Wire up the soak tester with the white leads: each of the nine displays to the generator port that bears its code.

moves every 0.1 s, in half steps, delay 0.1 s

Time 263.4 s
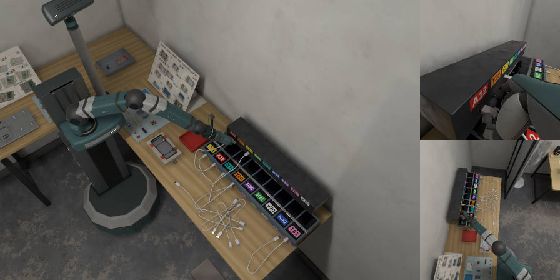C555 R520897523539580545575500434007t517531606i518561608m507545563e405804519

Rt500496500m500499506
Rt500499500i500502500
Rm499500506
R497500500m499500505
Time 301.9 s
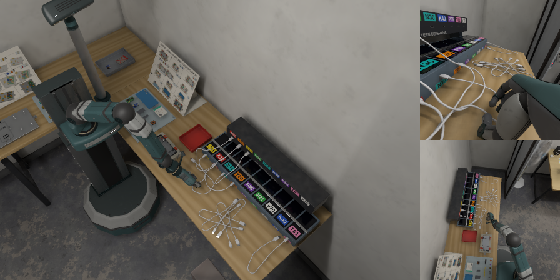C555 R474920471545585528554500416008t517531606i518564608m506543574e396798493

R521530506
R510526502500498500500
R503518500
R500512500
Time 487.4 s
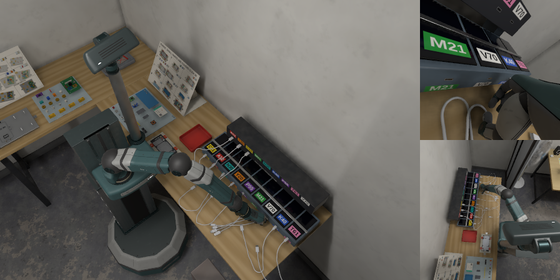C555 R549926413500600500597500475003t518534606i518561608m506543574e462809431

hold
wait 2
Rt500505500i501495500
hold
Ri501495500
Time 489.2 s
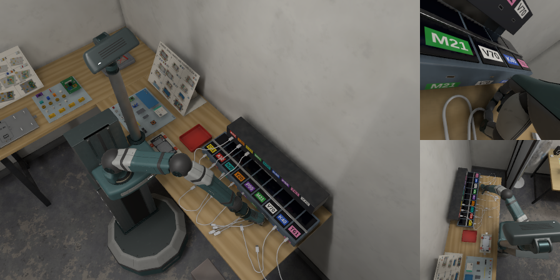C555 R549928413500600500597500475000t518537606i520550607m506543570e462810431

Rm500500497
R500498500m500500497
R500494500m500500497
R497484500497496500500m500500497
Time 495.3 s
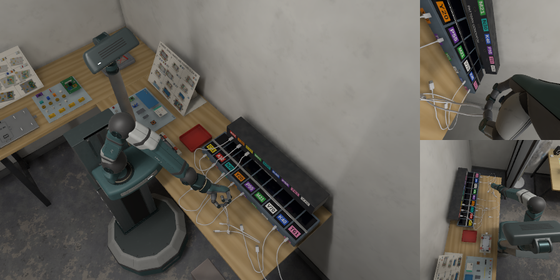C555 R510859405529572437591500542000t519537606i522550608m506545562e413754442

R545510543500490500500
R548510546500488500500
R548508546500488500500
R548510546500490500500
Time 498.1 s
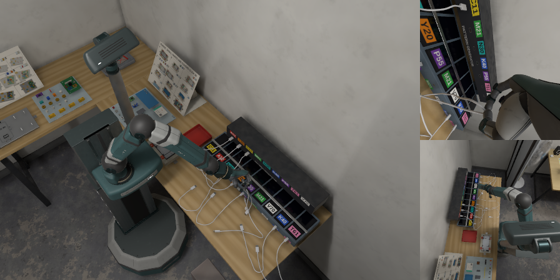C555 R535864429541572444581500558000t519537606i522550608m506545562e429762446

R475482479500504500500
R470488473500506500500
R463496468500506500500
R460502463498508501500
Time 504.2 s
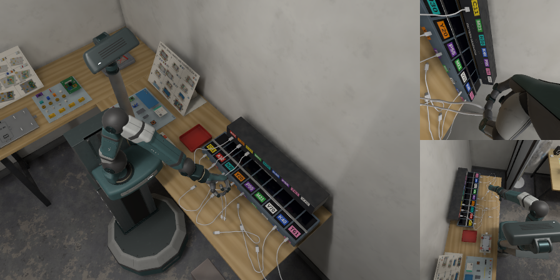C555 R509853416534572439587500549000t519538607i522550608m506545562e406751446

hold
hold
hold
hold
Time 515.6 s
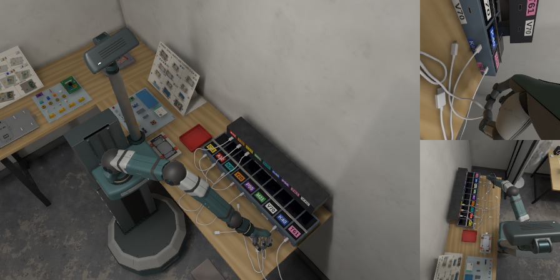C555 R555906370523572434595500532000t519538607i522550608m506545562e457806419

R471524467500506500500
R473526467500506500500
R475528469500506500500
R476526471
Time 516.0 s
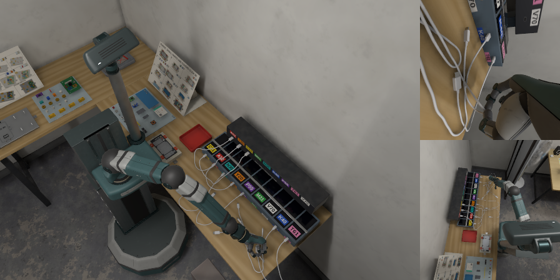C555 R549911363519572433596500528000t519538607i522550608m506545562e456808416

R476524473500504500500
R481518480500504500500
R489512486
hold
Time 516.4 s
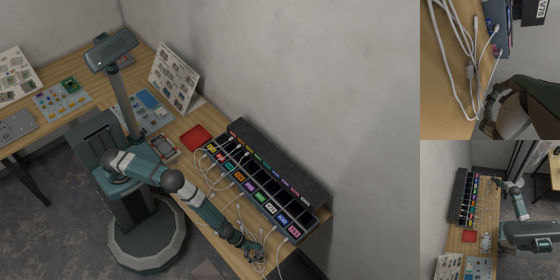C555 R545916359517572433597500525000t519538607i522550608m506545562e455811413

R497502497
hold
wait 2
R498502501
R500506503
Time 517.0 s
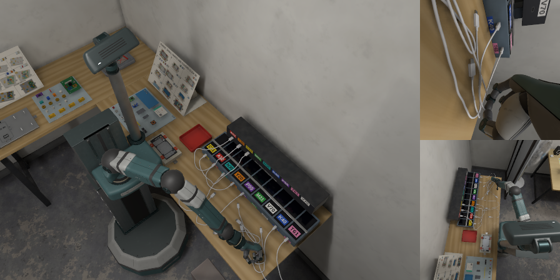C555 R544916358517572432597500525000t519538607i522550608m506545562e455811412

R499512506
R499518508
R497524513500498500500
R497524513
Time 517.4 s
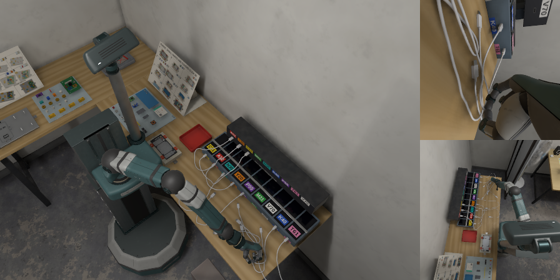C555 R544918359517572433597500525000t519538607i522550608m506545562e455812412

R499522511
R499520511
R499516508
R499510506500500500500
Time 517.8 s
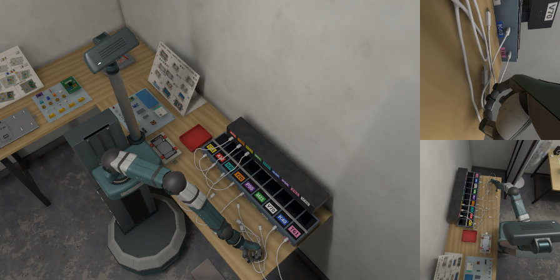C555 R544923362518572433597500526000t519538607i522550608m506545562e456815413

hold
hold
hold
hold
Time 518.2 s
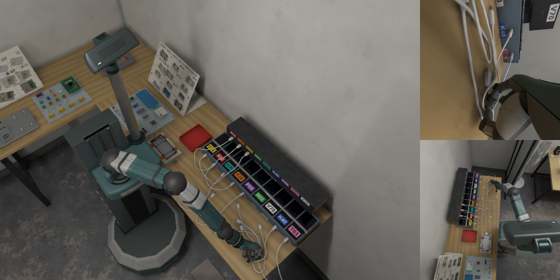C555 R544924362518572433597500526000t519538607i522550608m506545562e457816413

Rt499505497i498497497m500499502
Rt499495499i497507499m500499507
Rt498489499i496518500
Rt499487499i497521500m500498508
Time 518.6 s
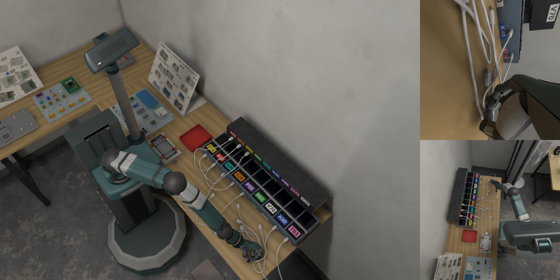C555 R544924362518572433597500526000t518538606i521551607m506544565e457816413

Rt499489501i497515500m500500506
Rt499493501
Rt500496501
hold
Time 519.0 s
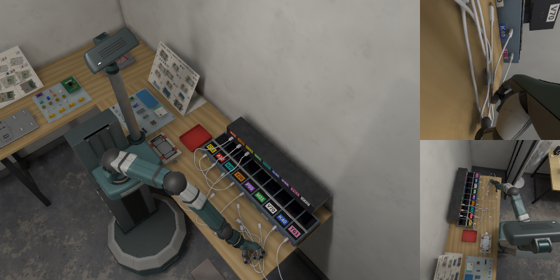C555 R544924362518572433597500526018t517524606i517571607m506543573e457816413

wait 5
R500498500
R500488500
R500478500
R500462500
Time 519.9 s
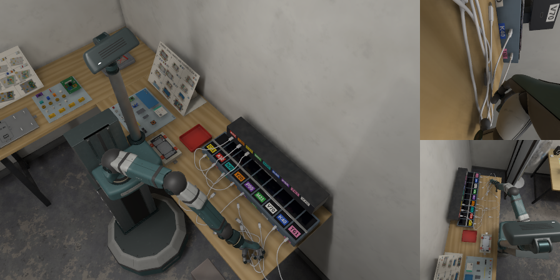C555 R544924362518572433597500526021t517522607i517572607m506544574e457815413

R500452500
R500452500
R498466501
R499480498
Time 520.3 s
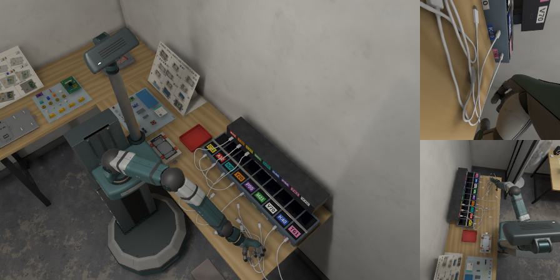C555 R544915362519572433597500526021t517522607i517572607m506544574e455808414

hold
hold
hold
R503502510506502501500t500501500
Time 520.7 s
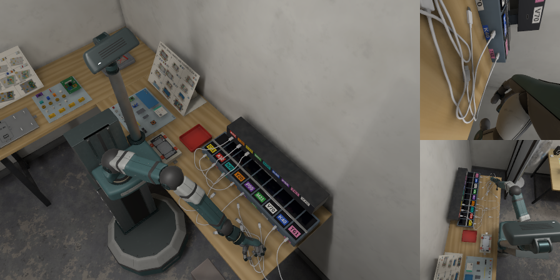C555 R544912362518572433597500526021t517522607i517572607m506544574e454806414

R507502525514506499500t500503499i500497499m500500499
R512504547527512498500t500504500i500496501m500500501
R516506564539520497500t500502499i500498500m500499500
R521508586552528497500t500502500i500498500m500500501
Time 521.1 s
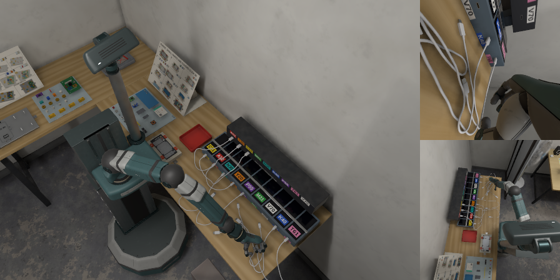C555 R545914369515580442598496520016t517525606i517569608m506544574e455806416

R522512603558534499500i500498499m500500499
R520514610561538502500i500499500m499500500
R519514606557540503500i500498500m500500499
R515514591547534503500t500499500i500500501m500500501
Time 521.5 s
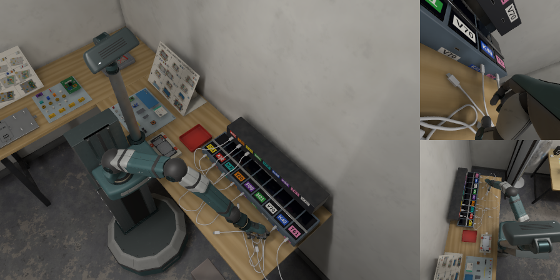C555 R549917391505597476599493492014t517526606i517568607m506544574e458805423

R511514574535528505500t500499500
R508510551524520504500t500500501
R505508532514512501500t500501500
R503504516
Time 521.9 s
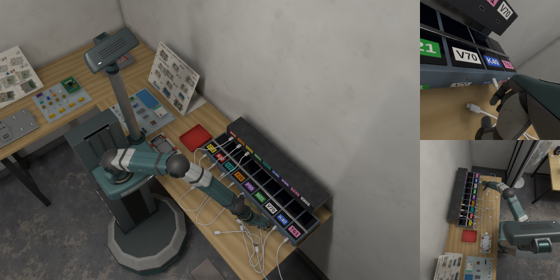C555 R551919405500600498596499473015t517526607i517568608m506544575e460807428

hold
R500500500501500502500
R500500500
R500500500500500500500
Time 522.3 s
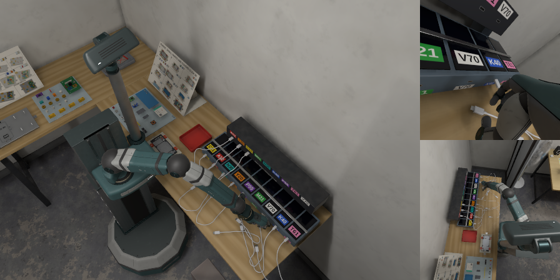C555 R551920406499600500596501472014t517527606i517568608m506544575e460807429

hold
hold
R504504499i500499500
R507512499t500502500i500497499m500500499
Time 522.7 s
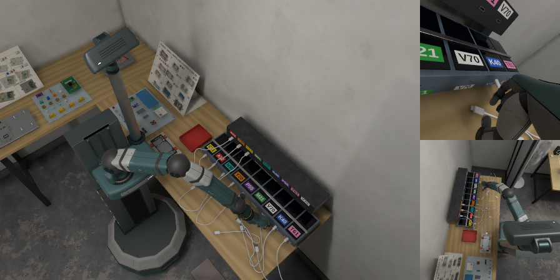C555 R551920406500600500596500472014t517527606i517568608m506544575e460807429

R510522500t501500500i500499499
R507526499t500503499i500497499
R504526499t500501500i500500501m500500501
R502522499m500500501
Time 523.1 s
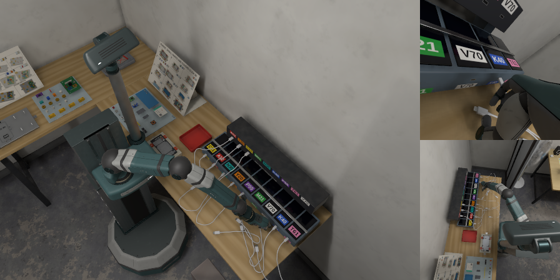C555 R553924406500600500596501472011t517528606i518565607m506543574e462811429

R500516500i500501500
R500510500t500499500
hold
hold
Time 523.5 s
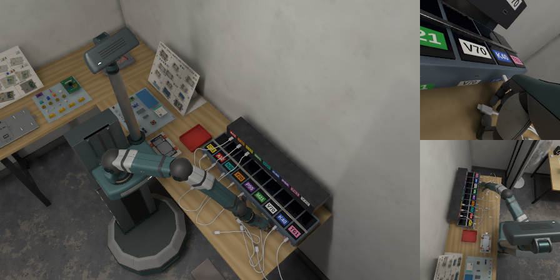C555 R553927406500600500596500472011t517528606i518566608m506543574e462814428

hold
Rt500505500i500495500
hold
hold
Ri501495500
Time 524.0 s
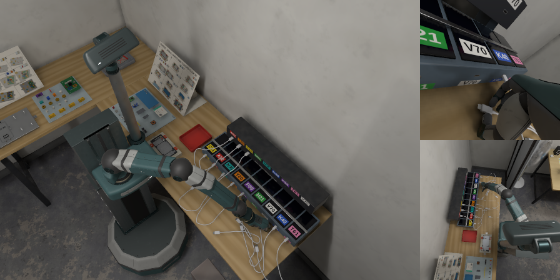C555 R553927406500600500596500472006t517532606i518562608m506543574e462815428

Ri501495500
Rt500497500
Rt501499499i500499499
Rt501504498i500497498m500500497
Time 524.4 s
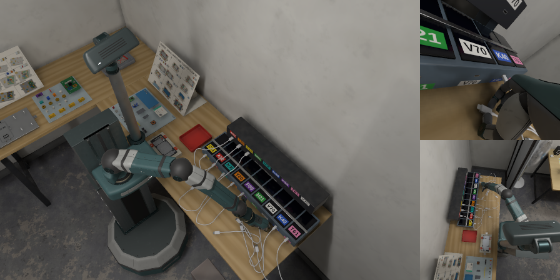C555 R553927406500600500596500472004t517531606i519558608m506543574e462815428

Rt501507497i501494496
Rt500507497m500500497
R500498500t500507497i501492496m500500497
R500496500m500500497
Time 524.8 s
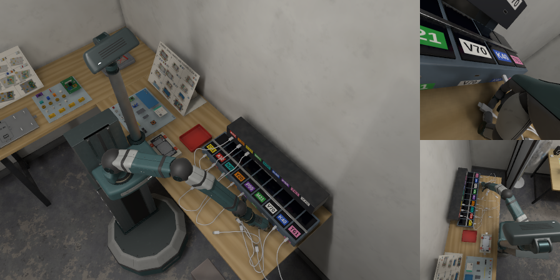C555 R553927406500600500596500472002t518534605i519558607m506544571e462815428

R500490500t500507497i502491496m500500497
R500482500m500500497
R500480500m500500497
R500482500
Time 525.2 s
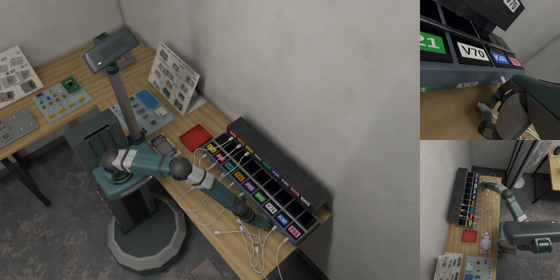C555 R553925406500600500596500472001t518534606i519557608m506544567e462813428

R499488498m500500497
hold
hold
Rm500501498
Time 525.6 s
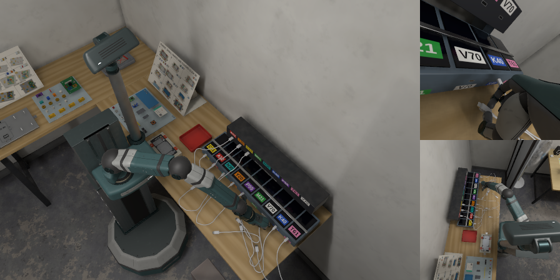C555 R553923406500600500596500472001t518534606i519557608m506544564e462811429

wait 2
R500500503503504497500t500506497i501493495
R498500504507510496500i501493496
R496502508515520493500t500505498
R495506509520528489500i500494496
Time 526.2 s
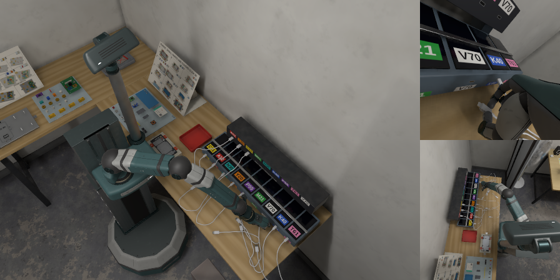C555 R553923407501600502595500469002t518534606i519557608m506545563e462811429

R495510512524534488500
R496514514527536486500
R497514513529538482500
R499514511528538477500
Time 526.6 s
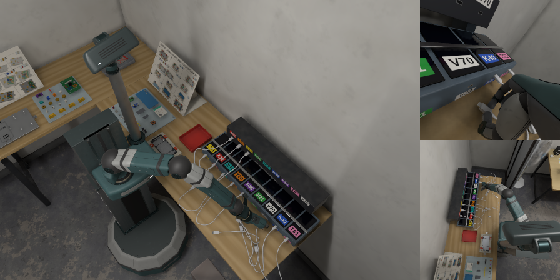C555 R553925409512598517585499448002t518534606i518557608m506545563e462810429

R501512507532540469500t499504498
R501510507535544464500
R499508506535540461500
R500504503531532465500
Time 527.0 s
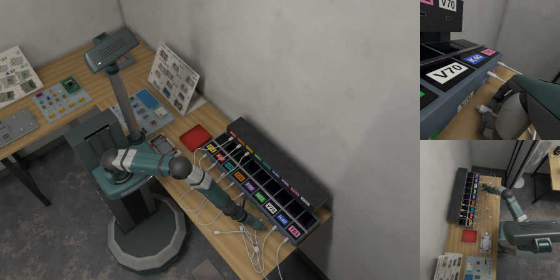C555 R554927412542585533563498423002t517534606i518557608m506545563e462813429

R501502502523522471500
R501504502515514480500
R500502500507506489500
R500502500502502496500
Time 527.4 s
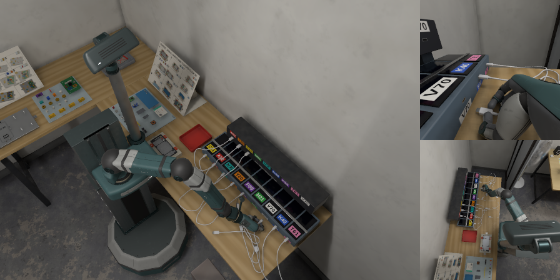C555 R555927413560571536552500415002t517534606i518557608m506545563e463816429

hold
hold
hold
hold
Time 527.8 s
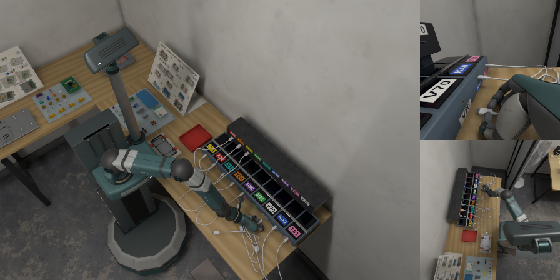C555 R555927413562569536551499414002t517534606i518557607m506545563e463816429

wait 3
R500498500t501507496i502492496
R500494500
R500486500
R500480500498500501500t501508496
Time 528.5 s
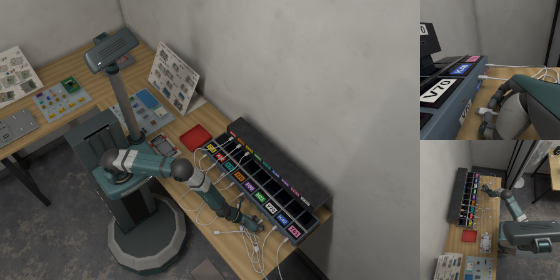C555 R555926413562570536551499414002t518534606i519557608m506545563e463816429

R500480500
R500484500500500503500
hold
hold
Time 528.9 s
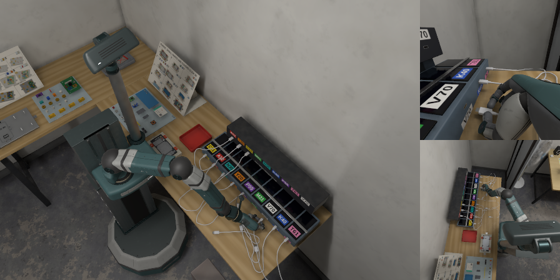C555 R555923413561570536552500414002t518534606i520557608m506545563e462813429

hold
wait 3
R497492500498498501500t501509495i501490494
R494484502497498503500t502514492i502486491
R498480507497496505500
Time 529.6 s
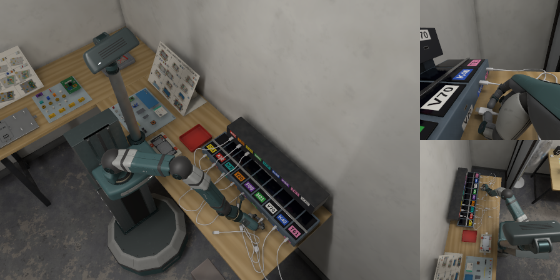C555 R555921413560571536552500415002t518534606i519557608m506545563e462810429

R502484512497494505500t502516491i503485491
R507492512t501516491i503485491
R508500509
R507502505
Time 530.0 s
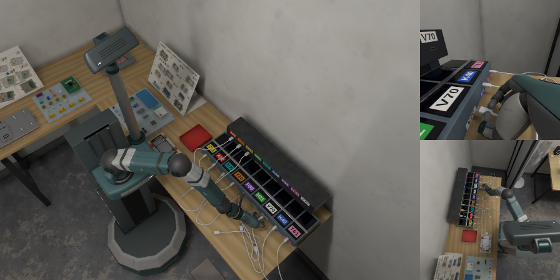C555 R555919415557573537554499416002t518534607i518557608m506545563e461808430

hold
hold
hold
hold
R501498502498498504500t502519489i503483489
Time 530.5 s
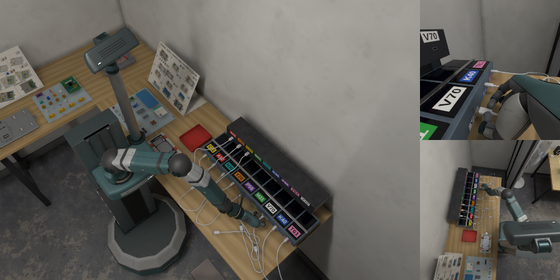C555 R556919415557573537555500416002t518534607i519557608m506545563e462809431

R504498502497496505500t502519488i503482488
R507498502495494507500t502520488
R507500502495494507500
R505500503
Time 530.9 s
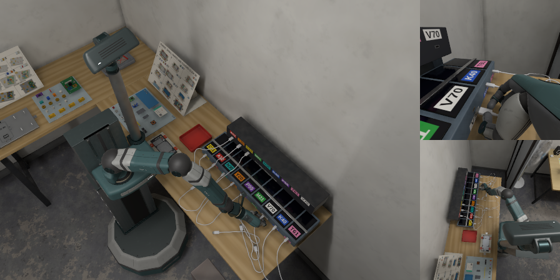C555 R556919416554576537557500418002t518534607i519557608m506545563e462809431

R505500503
R504500502
hold
R501498502
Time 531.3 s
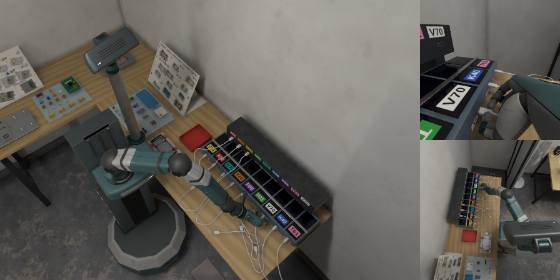C555 R557919416552577537558500419002t517534607i519557608m506545563e462809431

R501496504
R503498503
R504500502
hold
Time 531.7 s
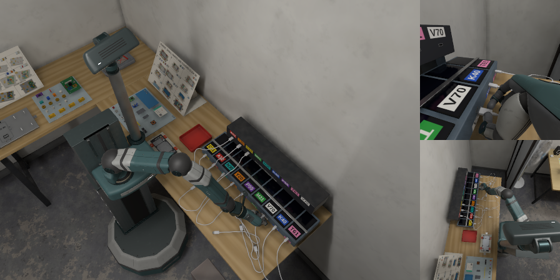C555 R557919416552577537558500419001t517534607i519557608m506545563e462809431

hold
hold
R504500502503502503500
R505500503507504505500
